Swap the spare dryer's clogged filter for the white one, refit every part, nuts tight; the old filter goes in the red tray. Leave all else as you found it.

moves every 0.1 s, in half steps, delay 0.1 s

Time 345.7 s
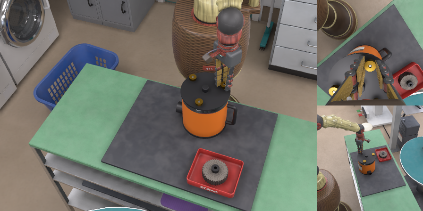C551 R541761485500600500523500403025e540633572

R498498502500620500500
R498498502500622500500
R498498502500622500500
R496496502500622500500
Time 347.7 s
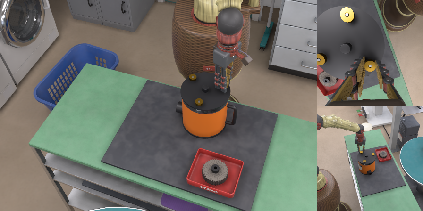C551 R541762485500600500582500557025e540633572

R500496502500580500500
R500496502500542500500
hold
hold
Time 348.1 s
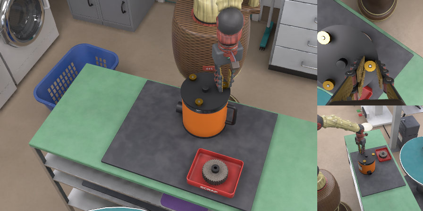C551 R541762485500600500598500521028e540633572

R498496502
hold
hold
hold
hold
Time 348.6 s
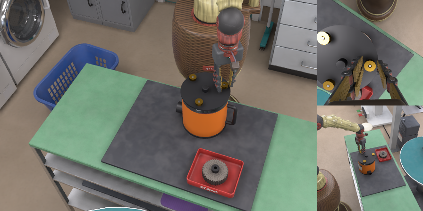C551 R541762485500600500598500522035e540633572

hold
R498498502500454500500
R498498502500408500500
R498496504500388500500
R498496504500386498500
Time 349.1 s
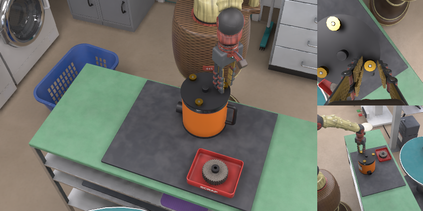C551 R541762485500600500573500568035e540633572

R498496504500386498500
R498498502500386500500
R498498502498386500500
R498496502498386500500
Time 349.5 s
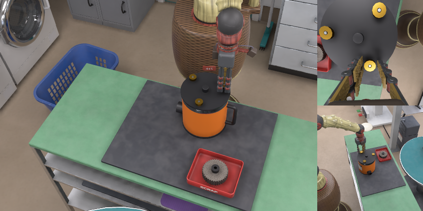C551 R541762485500600500488500599035e540633572

R496496502500388500500
R496496502500388500500
R498498502500386500500
R498498502500386500500
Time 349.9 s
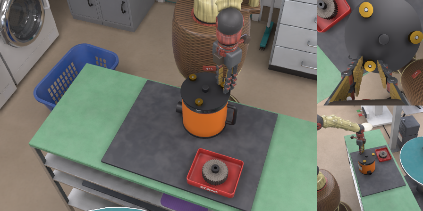C551 R541762485500600500418500558035e540633572

R498496502500386500500
R498496502500386500500
R498496504498386500500
R500498504498386500500
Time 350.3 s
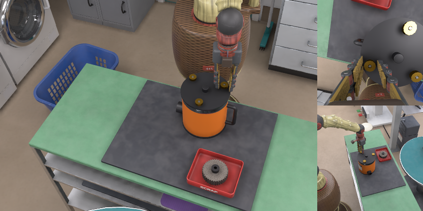C551 R541762485500600500401500488035e540633572

R498498502500386500500
R498496500500386500500
R498496500500386500500
R500498504500386500500
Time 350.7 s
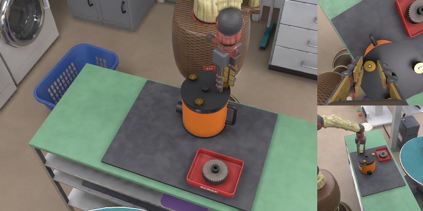C551 R541762484500600500442500418035e540633571

R500498504498386500500
R498496504498388500500
R498496504500388500500
R498496502500386500500
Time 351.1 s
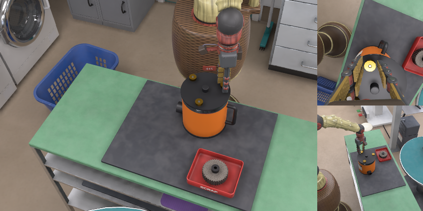C551 R541762485500600500521500402035e540633572

R500498502500386500500
R498498502498386500481
R498496504498386500500
R498496504500394500500
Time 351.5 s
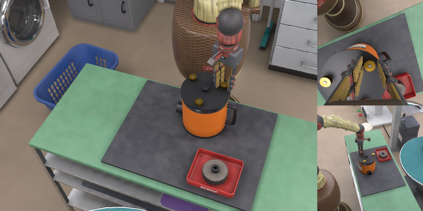C551 R541762485500600500587500451035e540633572

R498496504500432500500
hold
hold
hold
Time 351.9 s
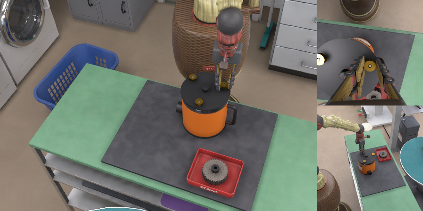C551 R541762485500600500598500479026e540633572

hold
hold
R498496502500548500500
R498496502500598500500
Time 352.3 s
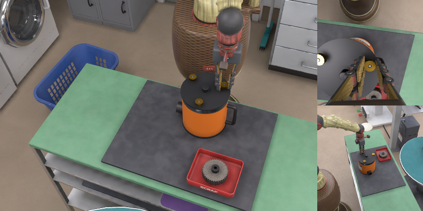C551 R541762485500600500594500466025e540633572

R498496502500620500500
R498496502500622500500
R498496502500622500500
R498496502500620500500
